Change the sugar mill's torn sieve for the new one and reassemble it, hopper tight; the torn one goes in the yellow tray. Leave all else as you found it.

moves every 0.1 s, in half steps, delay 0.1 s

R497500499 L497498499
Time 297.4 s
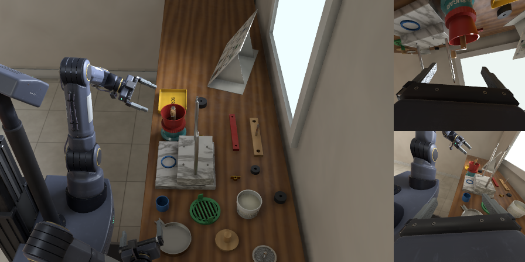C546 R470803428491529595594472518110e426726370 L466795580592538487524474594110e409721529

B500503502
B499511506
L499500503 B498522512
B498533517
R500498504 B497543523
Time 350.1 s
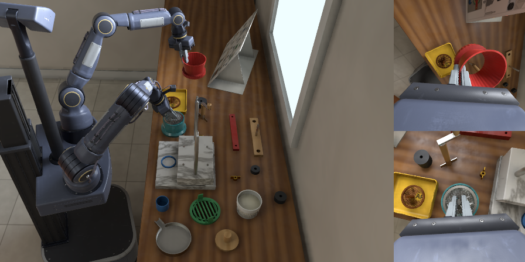C546 R490831591550585515529500404011e457740516 L500796647519598492588480458005e414736628

hold
R500498498
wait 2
R500496498
R500494498
R500496498
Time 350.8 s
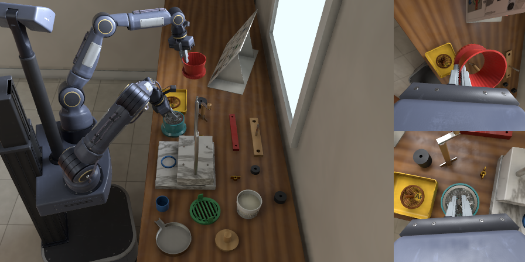C546 R490832591550585515529500404011e457740516 L500796647519598492588480458005e414736628

R500500498
R500502498
hold
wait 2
R498496498
R498494498
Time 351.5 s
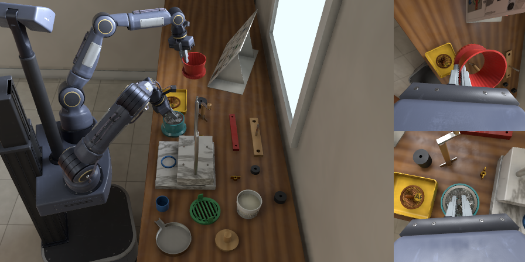C546 R490832591550585515529500404011e457740516 L500796647519598492588480458005e414736628

R498496498
R497500496
hold
R500500498
hold
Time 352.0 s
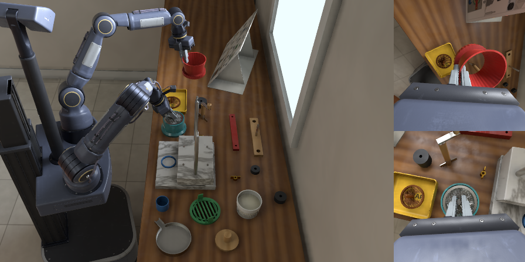C546 R490832591550585515529500404011e457740516 L500796647519598492588480458005e414736628

hold
R498498498500500500519
hold
hold
R500498498
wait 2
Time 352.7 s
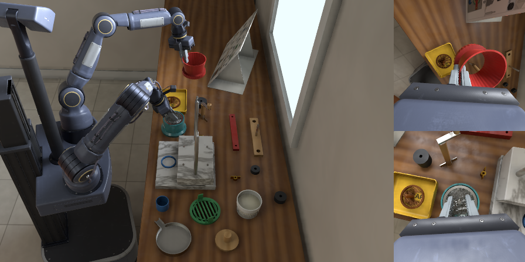C546 R490832591550585515529500404030e457740516 L500796647519598492588480458005e414736628

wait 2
R493480497502500500530
R485462494502502498540
R469450492504504483540
R452456489507508467540e449466512
R440484489511512450540e441480551
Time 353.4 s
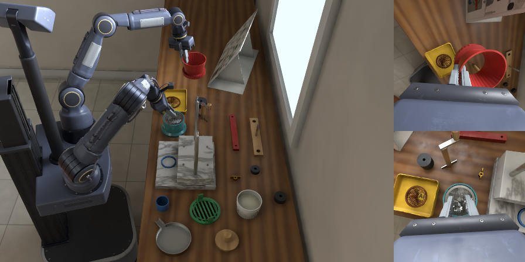C546 R487826591554583515527500404030e454736515 L500796647518598492588480458005e414736628

R436514489513516437540e436504600
R445542494513516435540e441536636
R461560496512512444540e452568644
R479564495510508458500
R493550495507506477500
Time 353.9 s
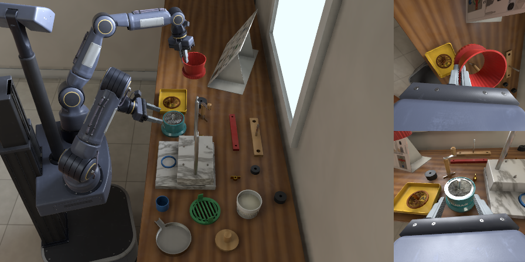C546 R473831589589544514516499401070e439741540 L500796647519598492588480458005e414736628

R499532496503504490500
hold
hold
hold
hold
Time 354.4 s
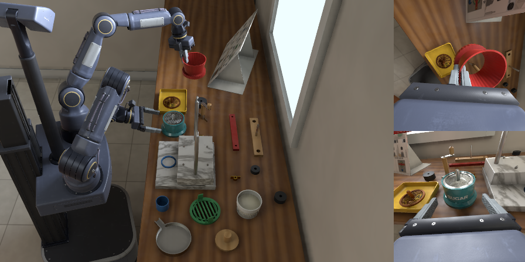C546 R473838589593534512513500401110e436749551 L500796647519598492588480458005e414736628

hold
R520504499 L493500481
R541510504 L484504460
R559516505 L474510435
R566518507 L468514418
R562514507 L461518403
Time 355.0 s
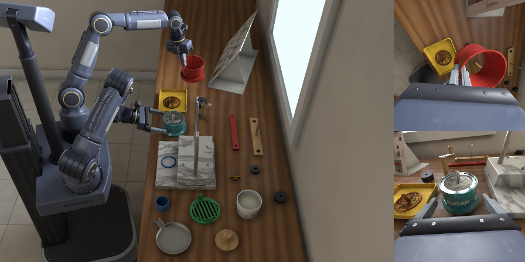C546 R480841590593534512513500401110e440751550 L497798640519598492588480458005e410733626

R551512505500500500475 L458520391e459476482
R527506502 L455520387
L455520389
L455524389
R500498498 L459530397498500502500
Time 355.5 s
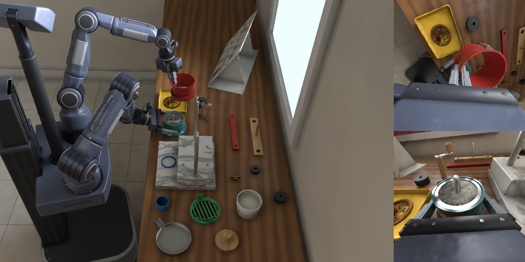C546 R491843591593534512513500401108e444754549 L487804613519598492588480458005e400726620

L469544426499500506500
L479560453499500508500
L491558479499500508500
L495546491499500508500
L497524496
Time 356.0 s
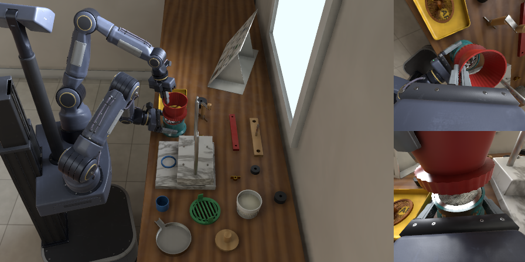C546 R491843591593534512513500401099e444754549 L480816596514599492589484458005e402725617

hold
hold
hold
L500502498500500502500
L500506498499500504500
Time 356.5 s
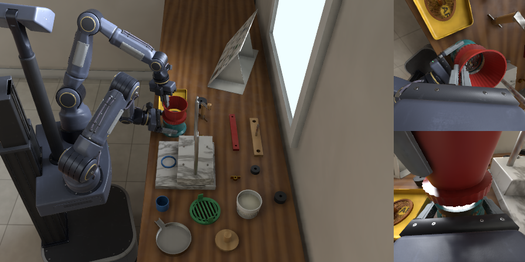C546 R491843591593534512513500401099e444754549 L479820596511599491590486458005e405726616

L500508498499500504500
L500506498
L496504499
L492502497
L492500497501500496500
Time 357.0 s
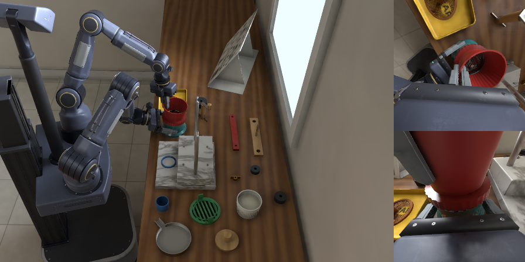C546 R491843591593534512513500401099e444754549 L479822596509599491590488458005e407727617

L491502495501500494500
L492506497502500488500
L492508497502500486500
L495506497501500490500
L500504498
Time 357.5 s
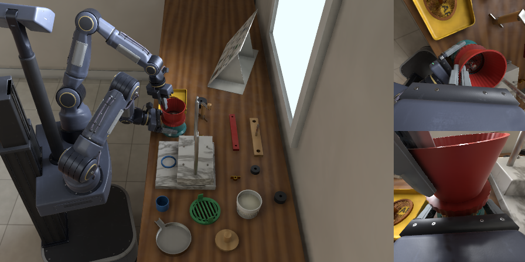C546 R491843591593534512513500401099e444754549 L478824595518598492589480458005e403726616

hold
hold
hold
L500496502500510500500
L503496506500524500500
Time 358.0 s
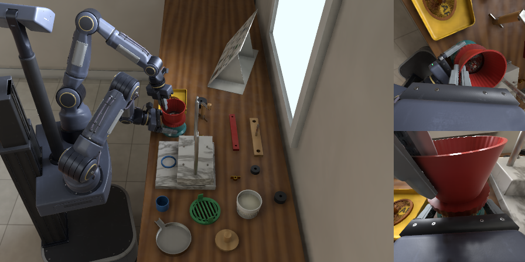C546 R491843591593534512513500401099e444754549 L478825596518598492588480457005e403726617

L508496513500542500500
L513498516500558500500
L521498519500576498500
L525498521502586498500
L531498516502592498500
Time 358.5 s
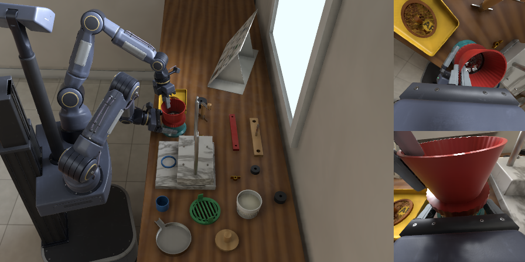C546 R491843591593534512513500401099e444754549 L482825600512598484556480420005e406729622

L534498511502594498500
L535498505502594498500e556546526
L536498499502596498500
L535498491502594498500
L534498485500596498500
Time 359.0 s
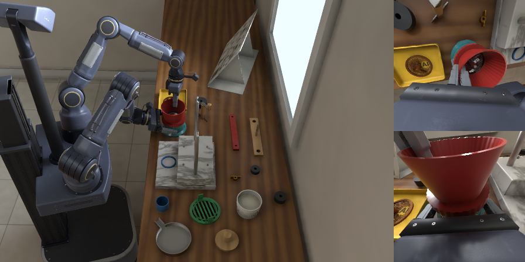C546 R491843591593534512512500401099e444754549 L491825602496598481476480405005e419740629

L531498479500596498500
L528496474499596496500
L522498471499594496500
L517498467500592498500
L511498462500596498500
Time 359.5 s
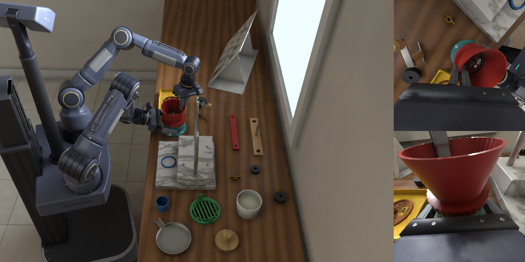C546 R491843591593534511512500401099e444754550 L498825596483598491412481457005e434750625

L504498461500594498500
L498498460500594498500
L492498461500596500500e518512483
L485498464500594500500
L479498467500594500500
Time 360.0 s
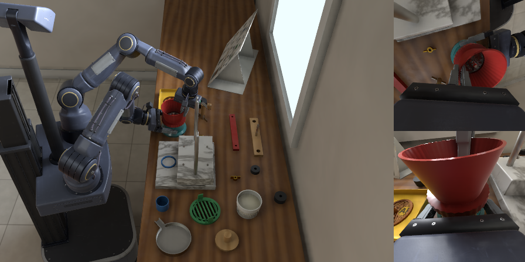C546 R491843591593534511512500401099e444754550 L499825586482598508410481539005e441754618

L473498470500594500500
L470498474500596500500
L465498481500594502500
L462498487500594502500
L461498494500596502500e477492534
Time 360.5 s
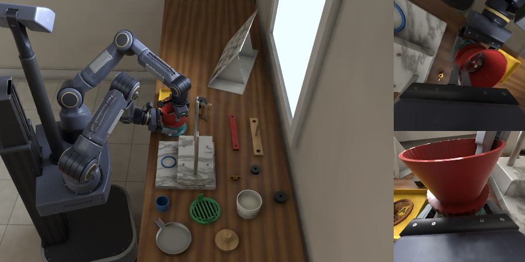C546 R491843591593534512512500401099e444754549 L492825580495598519471480594005e438751618

L462498500500592502500
L464498505500582502500
L471498506500570502500
L479498507502550502500
L487498506501532504521
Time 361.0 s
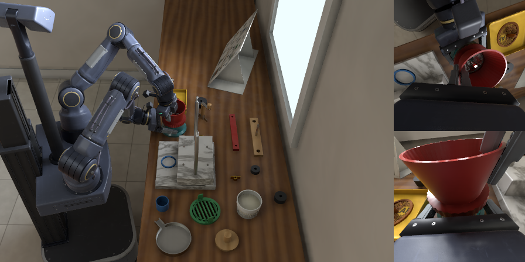C546 R491843591593534512513500401099e444754549 L484825580509598518542480589005e431748627

L492498503501516504500
L494498501502506502500
hold
hold
hold
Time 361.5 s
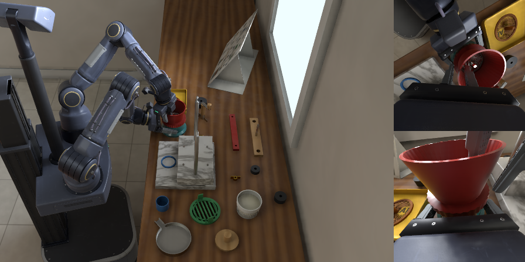C546 R491843591593534512513500401099e444754549 L482825581510598517551480583026e429748629

L500500498500498500500
L501500496500488498500
L505500493500474498500
L515498490500454498500
L523498491500436500500
L533498493500414500500e537518464
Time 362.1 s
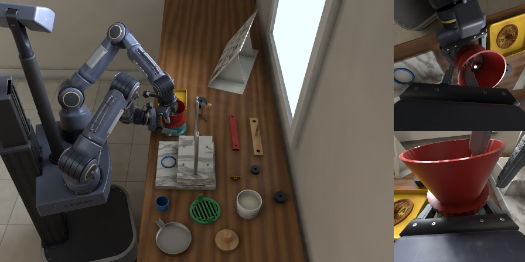C546 R491843591593534512513500401099e444754549 L485825580506598519529480594026e431748626

L540498498500398500500e539522464
L539500506500392500500e536522466
L539498515502388500500e530520473
L534498523502390500500
L531498530500388500500
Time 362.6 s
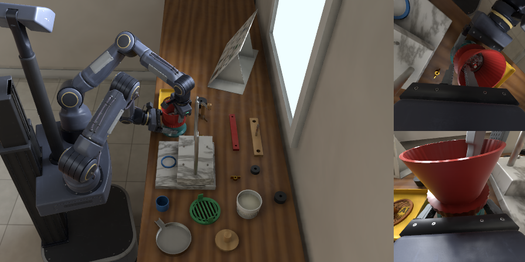C546 R491843591593534512513500401099e444754549 L495825582488598516441480578026e439753618

L521500535500390500500
L514498538502390500500
L506498540502392498500
L498498543500388498500
L488498542500388500500e466486541
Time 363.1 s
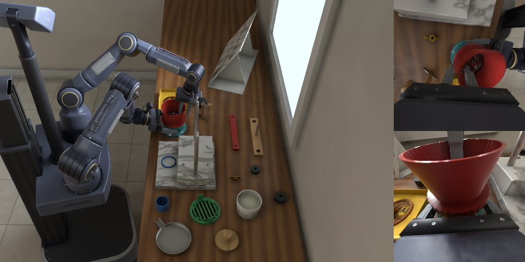C546 R491843591593534512513500401099e444754550 L500825592480598498402480491026e440754619

L479498537500388500500
L472498532500388500500
L466498527500388500500
L460498520500390500500
L455498513500388500500
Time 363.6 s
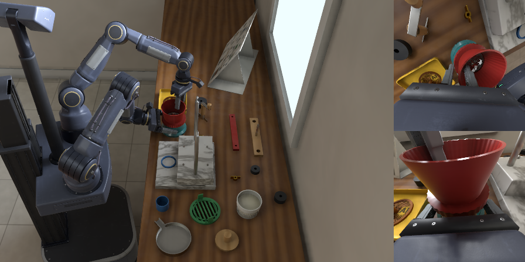C546 R491843591593534512513500401099e444754549 L493826601491598482457480412026e427746628

L456498500500388500500
L454498493500386500500
L457496484500388500500
L461498480498392500500
L470498474498406500500
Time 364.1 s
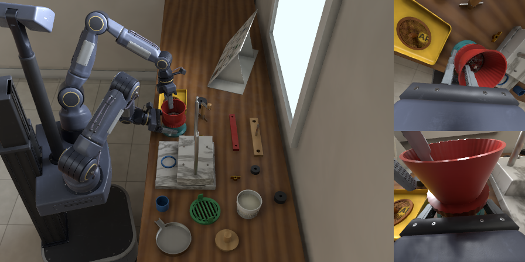C546 R491843591593534512513500401099e444754549 L482825600511598483552480417026e409732625

L478498475500422500500
L487498482500446500500
L490498487500464500474
L495498493500482500500
L497498494500494500500
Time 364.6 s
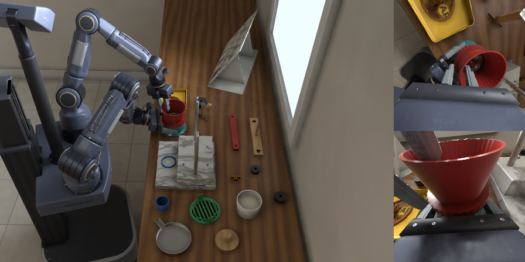C546 R491843591593534512513500401099e444754549 L478825596519598491588479457026e403726617

hold
hold
hold
hold
hold
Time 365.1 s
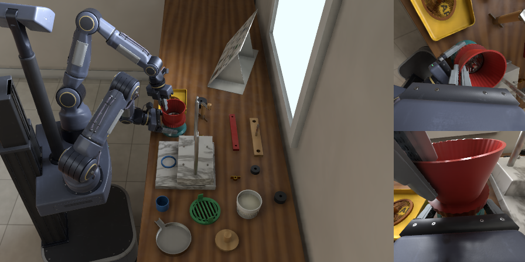C546 R491843591593534512513500401099e444754549 L478825596518598491588480458005e403725617

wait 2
L498500502500508500500
L501500506500518500500
L506500511500534500500e507514523
L508500515500546500500e511518531
L515500518500560500500
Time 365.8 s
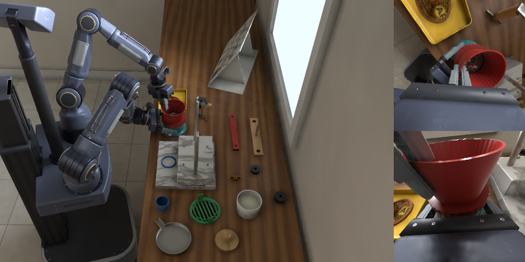C546 R491843591593534512513500401099e444754549 L479825597517598489582480446005e404727619

L521500521500574500500
L527500518500584500500
L531500516500588498500
L534500509500594498500
L537500505500592498500
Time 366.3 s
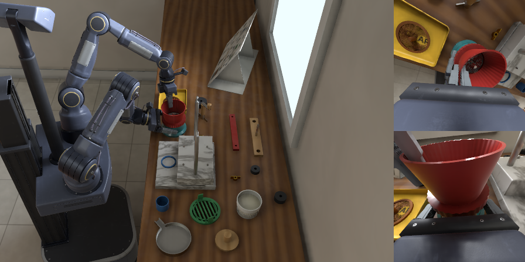C546 R491843591593534512513500401099e444754549 L485825602506598481530480407005e412734627

L536500497500592498500
L535500491500592498500
L534500485500592498500
L531500479500592500500
L526500474500592500500
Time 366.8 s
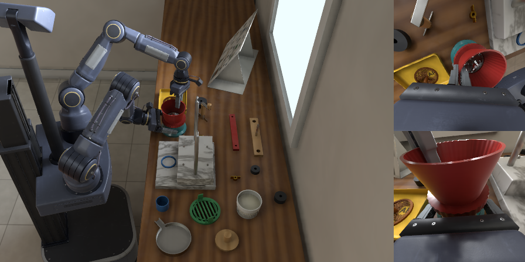C546 R491843591593534512513500401099e444754549 L494826601490598483451480415005e427746628

L522500471498590500500
L517500467498592500500
L511500464498590500500
L505500463498590500500e527522478
L498500462498592500500e521516481
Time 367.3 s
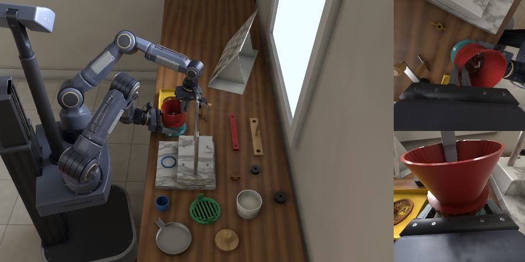C546 R491843591593534512513500401099e444754549 L500826593480598497404480480005e439754621

L493500463498592500500e514506482
L487500464500592500500e506500487
L481500466500590500500
L475500469498592502500
L470500474500592502500
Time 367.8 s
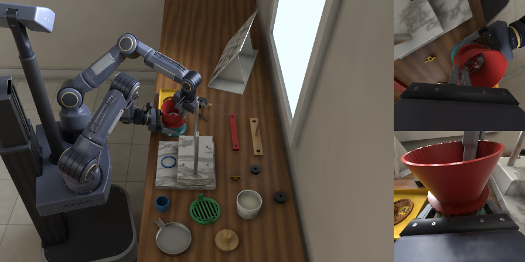C546 R491843591593534512513500401099e444754549 L498826584485598512421480558005e441754617

L467500479500590502500
L463500485500588502500
L462500491500588502500e478490528
L463500497500586502500e475492534
L466500503500578502500e475494534
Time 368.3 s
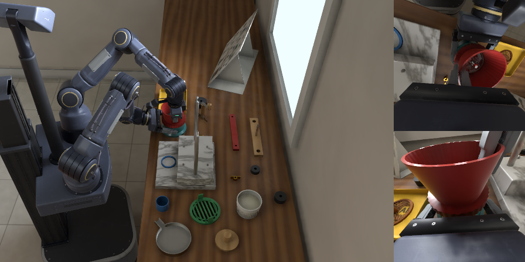C546 R491843591593534512513500401099e444754549 L489826579499598520491480598005e436750621

L471500506502566502500e476494530
L477500507502552502500
L483500507502536502500
L485500506502526502500
L491500505502514502500
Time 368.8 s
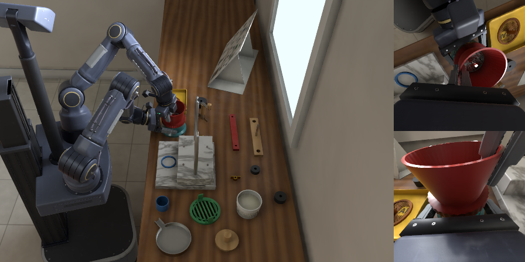C546 R491843591594533510511500401099e444754550 L483826580510598517545480587005e430748628

hold
hold
L498498502502502502500
L496498503502508502500
L495498505502510500500
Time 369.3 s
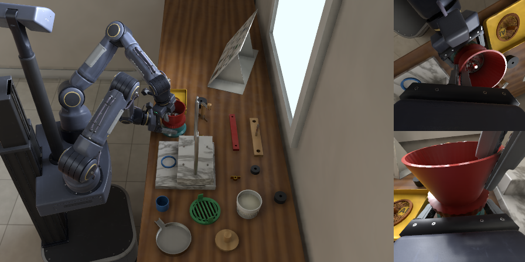C546 R491843591593534511512500401099e444754550 L482826580511598517552480583005e429748630

L495498505502508500500
L496498503502504500500
hold
hold
L496500503502506500500
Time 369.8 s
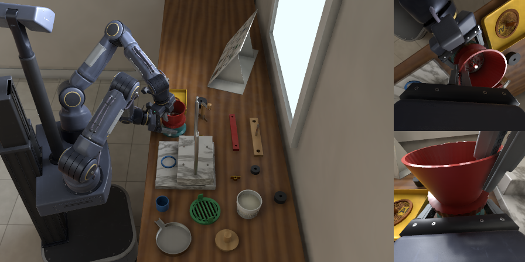C546 R491843591593534511512500401099e444754550 L482826581512598516557480580005e428748631

L495500505502510500500
L493498505502512500500
L493500507502510502500
L493500505502506502500
hold
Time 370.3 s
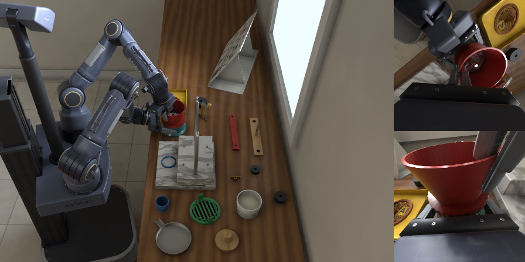C546 R491843591594533510511499401099e444754550 L481826581514598515563480575006e427748632

hold
hold
L493500507502504502500
L491500507502510502500
L491500509502512502500
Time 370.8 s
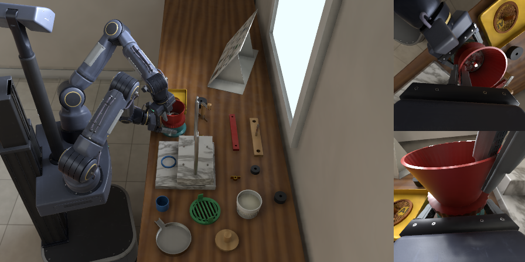C546 R491843591594534510511499401099e444754550 L481826581514598514565480573006e426748632

L491502509502510502500
L491502509502506502500
hold
hold
L495502507503498504524
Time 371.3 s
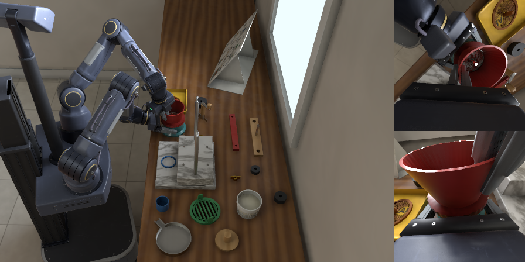C546 R491843591593534510511499401099e444754550 L480826581516598513570480569006e425748633

L495502507503494504500
L495502507504494501500
R502500500502498500511 L497502507504494501500
L500498498500494500500
R498498500500498500500 L499494494500494500500
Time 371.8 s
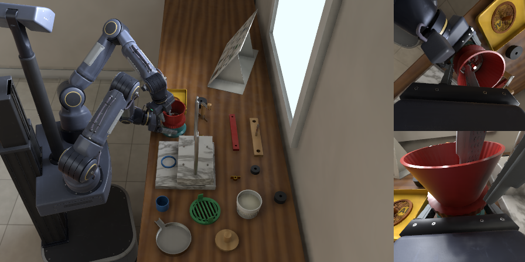C546 R491844591593534511512500401099e444754549 L480826583514598515567479571030e425748633

L497478494500496500500
L497456492500496500520
L497430492498492500500e483482494
L499418494495482497500e477478495
L513438506488452490500
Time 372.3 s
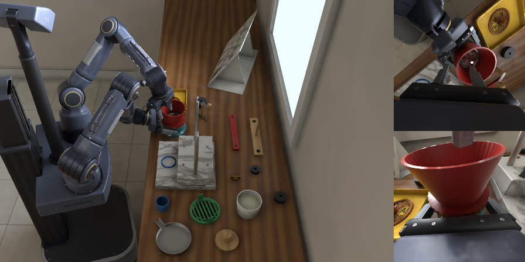C546 R491843591593534512513500401110e444754549 L480815581514598514563480575050e423745631

R496498499 L531466518480422485500
R479494497 L541490528475406483500
R457488494 L543498530473402484500
R434480490e476484502 L543500528471400484500
R421476487498500502500e473478498 L545500528472400486500
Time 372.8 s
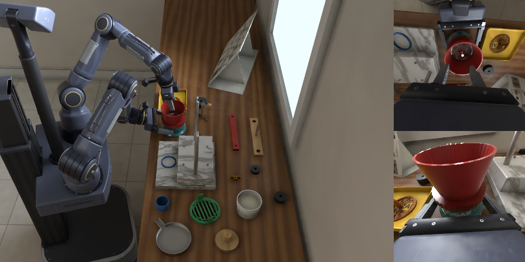C546 R485842590593534512513500401110e442752550 L489809587519598507491495599050e418741631

R417472488498500512500 L545500528470402488500
R417466488497500523500 L543500528468402491500
R419460488497502535500 L543500528467402493500e505506505
R417452488495502545500 L545500528467402493500e507508505
R419448488493500552500 L545500528465402495500e508508503
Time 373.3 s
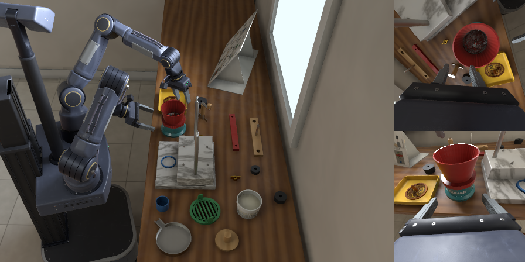C546 R463833587585552511513500401110e437742543 L501810595525597498417523551050e417741632

R423450487492500554500 L543498528463404497500
R434454490493500548500 L543500530462404500500
R448464493495500537500 L543500528462404500500
R471480496499500520500 L543498528460406502500
R488492498 L543498528458406504500
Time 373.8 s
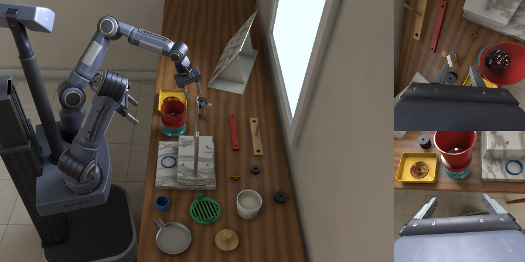C546 R447822585558581508513500401110e439731523 L513810603532594490412525461050e420743632

R498498498500500502500 L543504528458410506500
L535510521462422506500
L524524515474446504500
L511536506488472502500
L502526502496490499500
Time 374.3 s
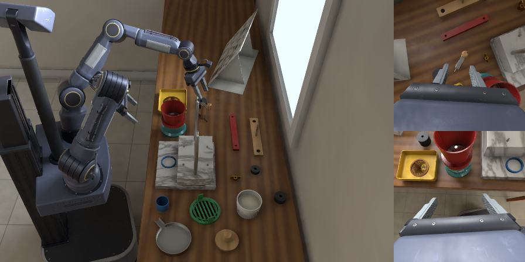C546 R446822585557582508513500401110e440730521 L522814609536592483456501410050e424746632

hold
R498500498
hold
hold
hold
L502520498500502500490
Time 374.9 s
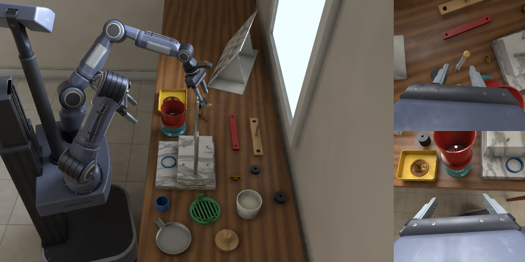C546 R446822585557582508513500401110e440730522 L522816610537591483458500409050e425747632

L504544497500504500500e516524512
L504564497500506502500e520532515
L504570497500506500500e522534513
L505564495500506500500e521532507
L504552497e519528505
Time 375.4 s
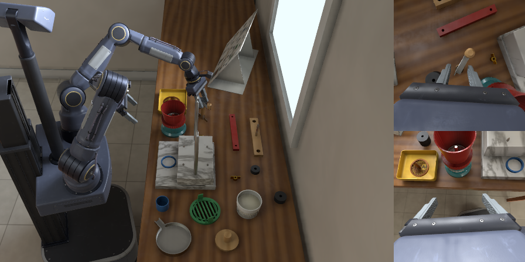C546 R446822585557582508513500401110e440730522 L524830609536591481454500411040e428752634

L502530498502502500500
hold
hold
L500496498500500500460
hold
hold
